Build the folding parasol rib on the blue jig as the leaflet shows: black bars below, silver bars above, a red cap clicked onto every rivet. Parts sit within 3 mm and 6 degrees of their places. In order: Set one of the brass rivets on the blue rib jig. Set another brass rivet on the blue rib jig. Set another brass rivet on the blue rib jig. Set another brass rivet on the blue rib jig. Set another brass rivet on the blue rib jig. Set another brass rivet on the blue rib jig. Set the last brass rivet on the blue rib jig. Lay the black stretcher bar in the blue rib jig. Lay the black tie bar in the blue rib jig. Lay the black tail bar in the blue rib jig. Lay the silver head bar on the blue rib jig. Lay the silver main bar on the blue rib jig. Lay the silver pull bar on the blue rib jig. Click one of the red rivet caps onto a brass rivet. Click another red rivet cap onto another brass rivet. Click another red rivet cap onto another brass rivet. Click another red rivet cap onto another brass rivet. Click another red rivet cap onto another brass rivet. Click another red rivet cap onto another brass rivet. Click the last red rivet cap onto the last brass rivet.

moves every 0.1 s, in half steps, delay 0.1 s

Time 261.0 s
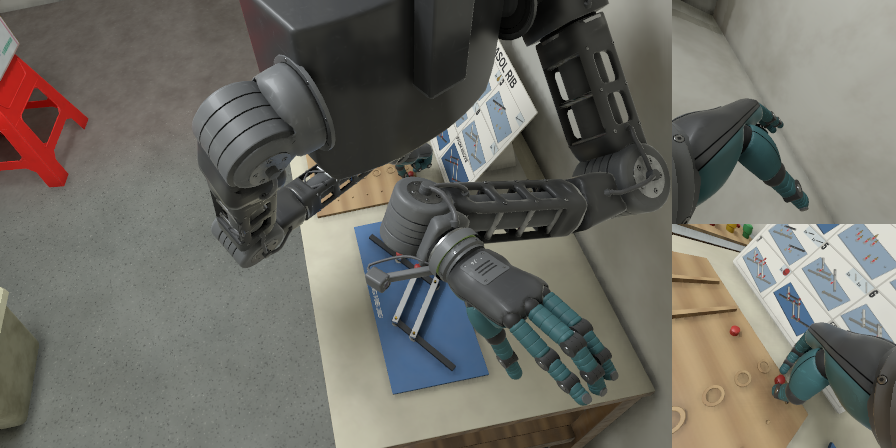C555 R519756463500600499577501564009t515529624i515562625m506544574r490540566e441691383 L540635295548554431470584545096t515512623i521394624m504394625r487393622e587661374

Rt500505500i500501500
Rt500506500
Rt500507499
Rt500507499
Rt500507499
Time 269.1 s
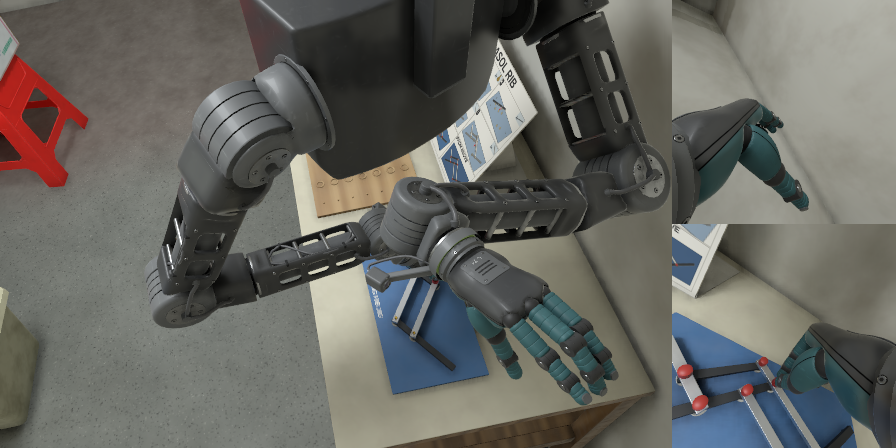C555 R526747386500600500600500507000t515542624i517553626m506544570r490540562e419682351 L540635295548554431470584545096t515512623i521394624m504394625r487393622e587661374

R501506498
R498508499
R496512499t501508497i502491497
R494516498i501492497m500500499r500501499
R493520496
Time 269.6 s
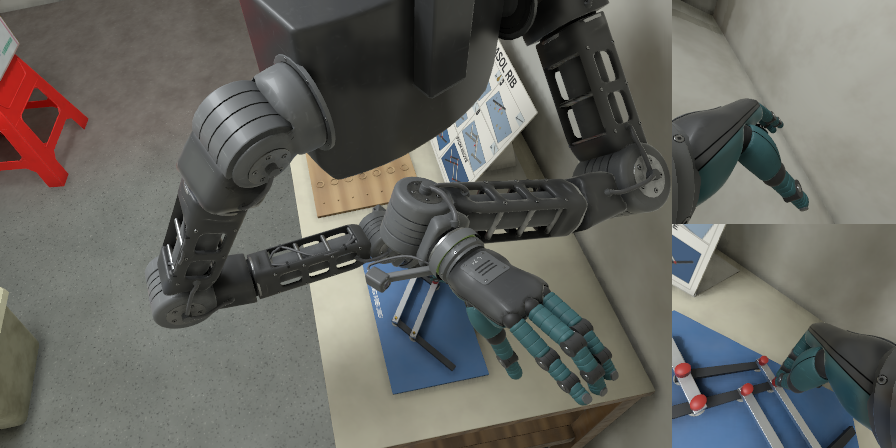C555 R526748386501600500600499507000t515543624i517553626m507544568r490541561e419682351 L540635295548554431470584545096t515512623i521394624m504394625r487393622e587661374

R491522498i501491497
R491524498i501491497
hold
R493524496
hold
hold
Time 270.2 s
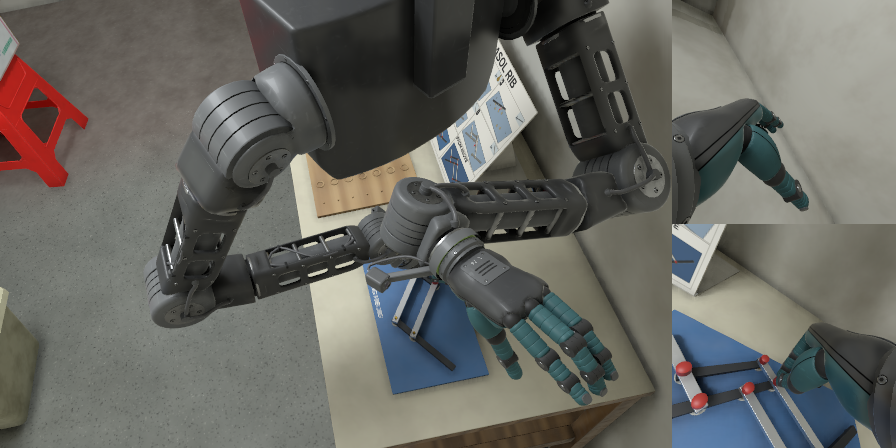C555 R526749386501600501600499507000t514543624i516554626m507544567r490542560e419682351 L540635295548554431470584545096t515512623i521394624m504394625r487393622e587661374

R496514499m500500501r500499501
R498506499m500500502
R500498500r500499502
R502488501t501505499i501493498r500500501
R501476508t500501500i500497499m500500502r500500502
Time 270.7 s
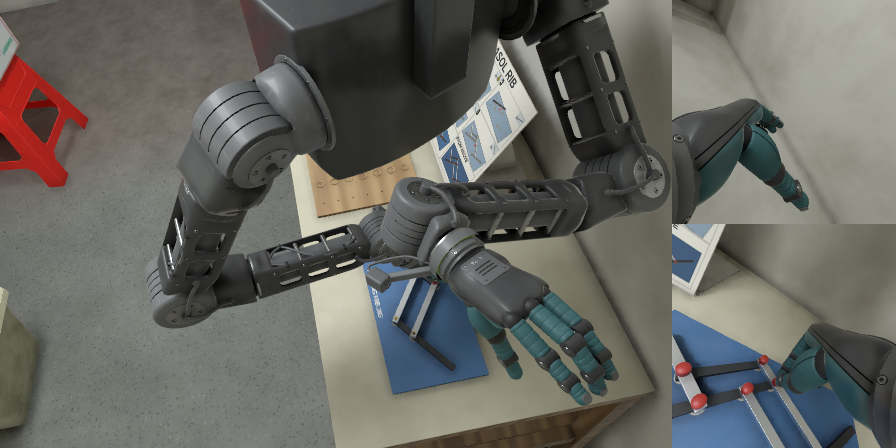C555 R526748386500600500600500507000t515543624i516553626m507544569r490541561e419682351 L540635295548554431470584545096t515512623i521394624m504394625r487393622e587661374

R499468520500498500500t500493500i499505500m500500503r500500503
R494470547500496500500t500485500i498516501m500500504r500499503
R489474575500492500500t501486500i499513500r500499503
R486482596500488500500i499508499e503508542
R486490603500486500500m500500501e506510545
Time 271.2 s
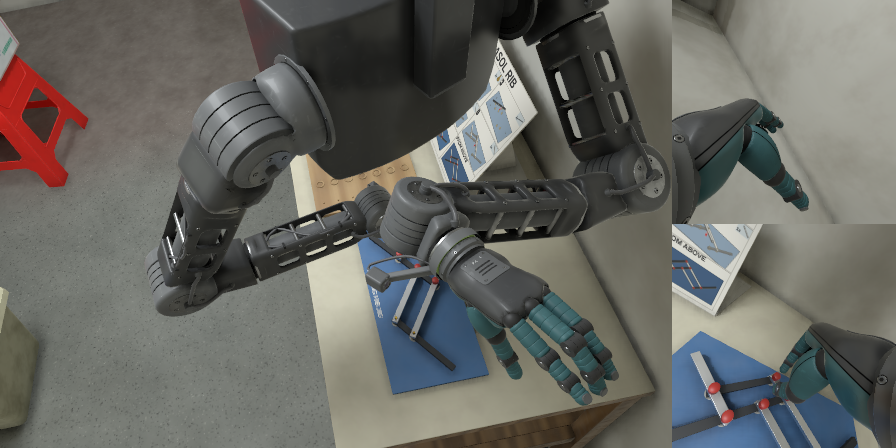C555 R524741399500600500599500511011t515529625i515566626m507544573r490540565e418682356 L540635295548554431470584545096t515512623i521394624m504394625r487393622e587661374

R484494605500484500500e509508547
R483496609500480500500
R485498608500476500500
R485500608500474500500
R485500608500472500500
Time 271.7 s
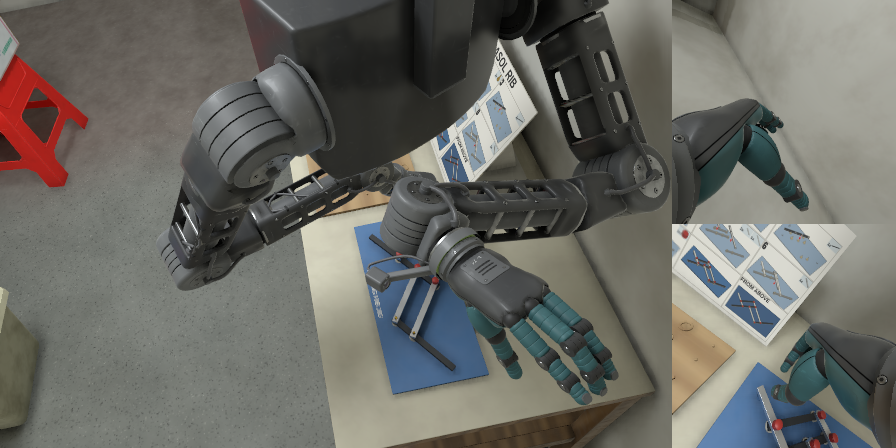C555 R520740428500600499596500529013t515527625i515566625m507544574r490540566e421685369 L540635295548554431470584545096t515512623i521394624m504394625r487393622e587661374

R485500608500472500500
R485500608502472501500
R485500608502474501500e534510540
R483500606503476500500
R483502606501478498500
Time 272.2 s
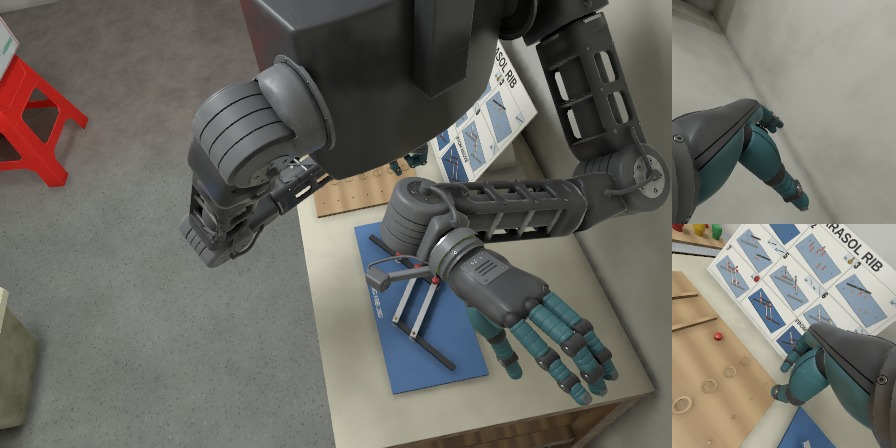C555 R515740457500600499585501552013t515527625i515566625m507544574r490540566e429687381 L540635295548554431470584545096t515512623i521394624m504394625r487393622e587661374

R485506608500482500500
R486510603500486500500
R489516587502490501500
R490524568502494501500
R493532539
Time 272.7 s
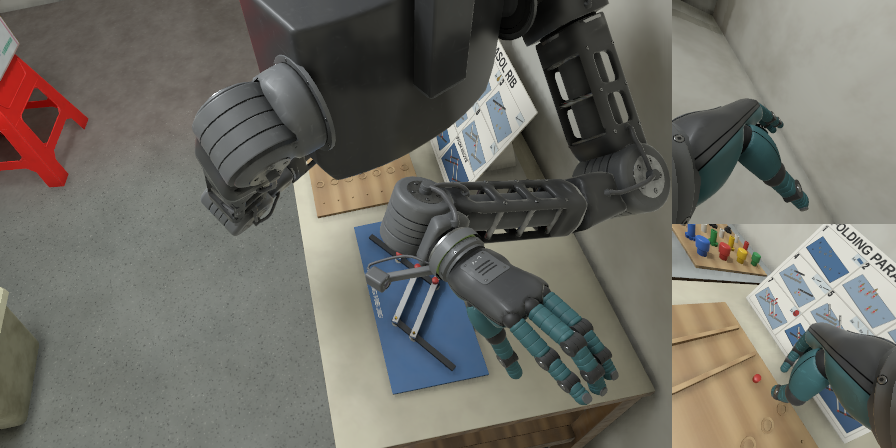C555 R511743483500600499577501563013t515527625i515566625m507544574r490540566e437685396 L540635295548554431470584545096t515512623i521394624m504394625r487393622e587661374

R496534517
R500530503
R501524498
R501516498
R498512499
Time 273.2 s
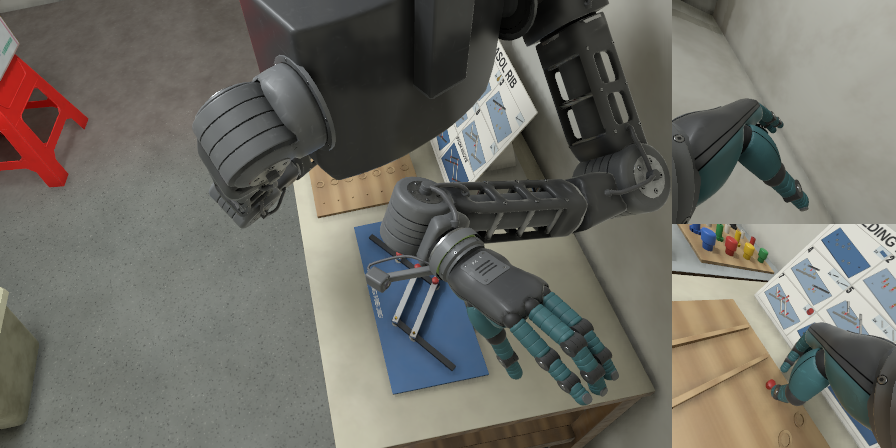C555 R510751487500600499577501564013t515527625i515566625m507544574r490540566e440685399 L540635295548554431470584545096t515512623i521394624m504394625r487393622e587661374

hold
R500502500
R500500500500498500500
hold
hold
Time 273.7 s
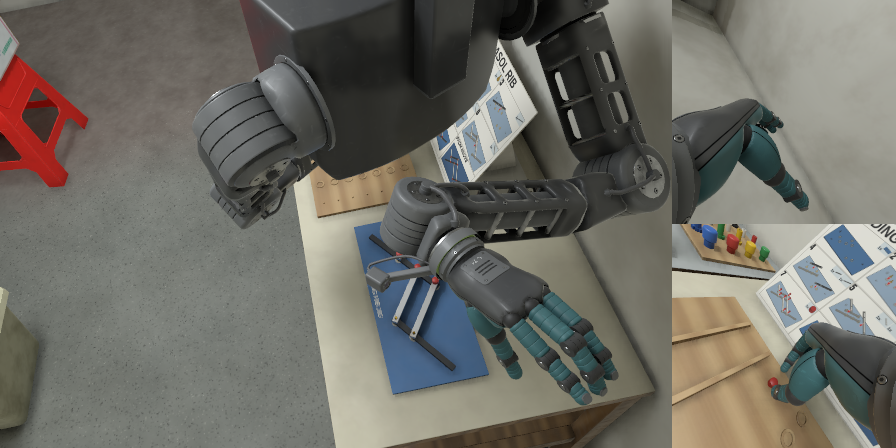C555 R510752487500600499577501564013t515527625i515566625m507544574r490540566e440685399 L540635295548554431470584545096t515512623i521394624m504394625r487393622e587661374

R497506503
R496512505
R499516504
R500518503
R499516502
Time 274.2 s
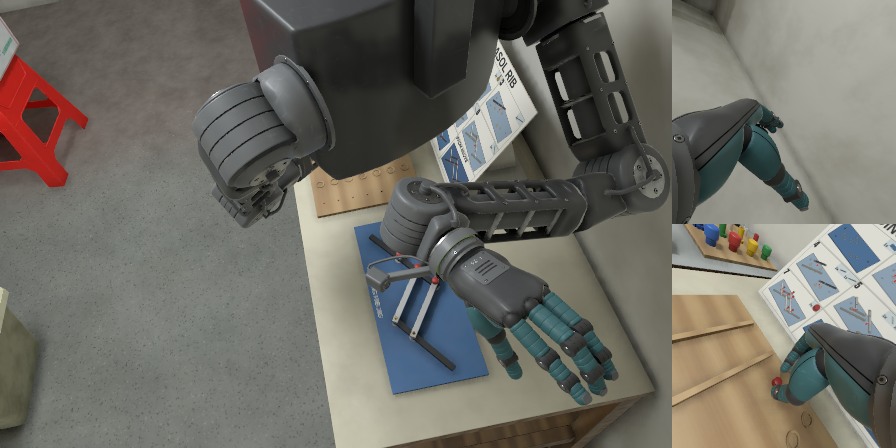C555 R510754487500600499577501564013t515527625i515566625m507544574r490540566e441685400 L540635295548554431470584545096t515512623i521394624m504394625r487393622e587661374

R500510500
R500504500e505504494
hold
hold
Rt500506500i501496500
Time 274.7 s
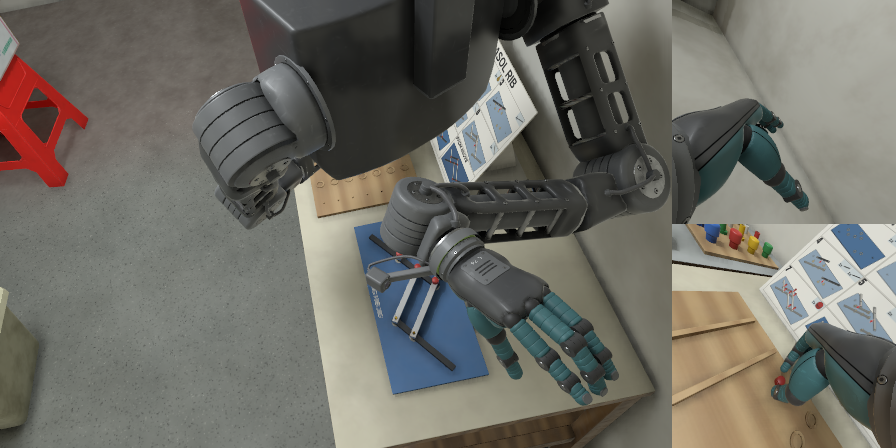C555 R510756488500600500577501564013t515527625i515566625m507544574r490540566e442686399 L540635295548554431470584545096t515512623i521394624m504394625r487393622e587661374

hold
Rt500506500i500496500
Rt500506499i500496500
Rt500506499i500496500
Rt500505500i501496500
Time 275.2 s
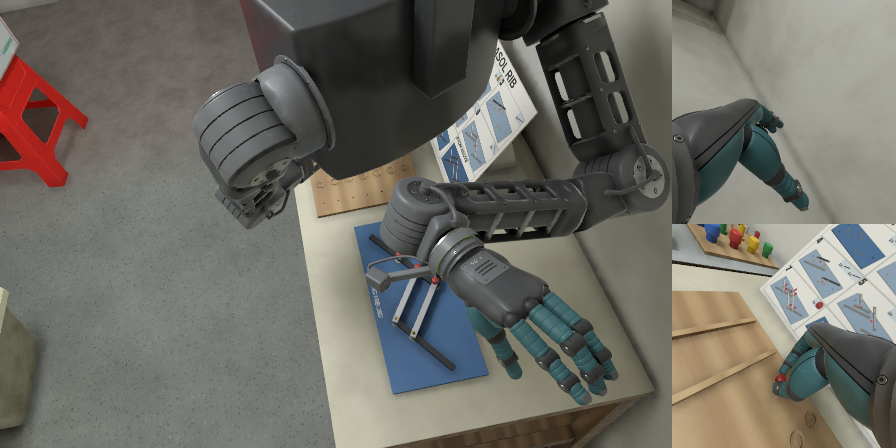C555 R510756488499600499577501564004t515534624i515561625m507544574r490540566e442686399 L540635295548554431470584545096t515512623i521394624m504394625r487393622e587661374

Rt500501500i500498500
Rt501505498i501495498m500500498r500501498
Rt500505498m500500497r500500497
R498492499t500507498i501493498m500500497
R498478499m500500497r500500497
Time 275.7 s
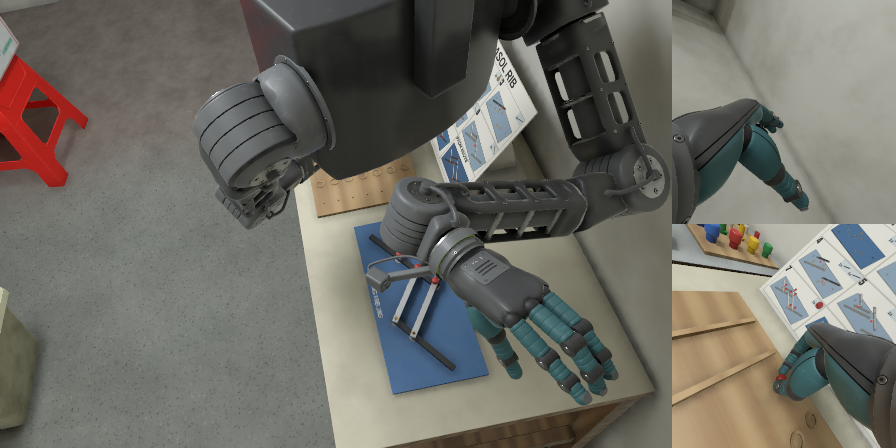C555 R510756488500600499577501564002t515535624i516559625m507544572r490540564e442686399 L540635295548554431470584545096t515512623i521394624m504394625r487393622e587661374

R500466500t500505499i500495499m500500497
R502464501t501505499m500500497r500501498
R502470501
R500478500
hold
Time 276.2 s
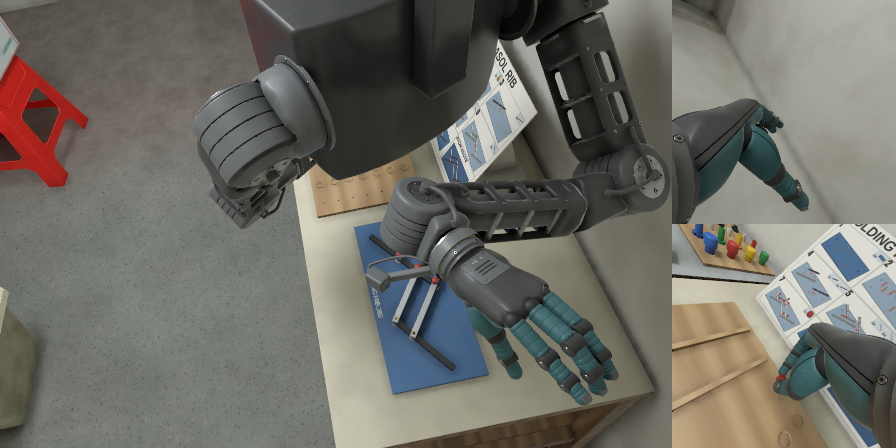C555 R510748487500600500577501564002t515535625i516559625m507544568r490541561e440685399 L540635295548554431470584545096t515512623i521394624m504394625r487393622e587661374

R500496500
hold
hold
R500484494
R499466483500502500500
R496462455500504500500
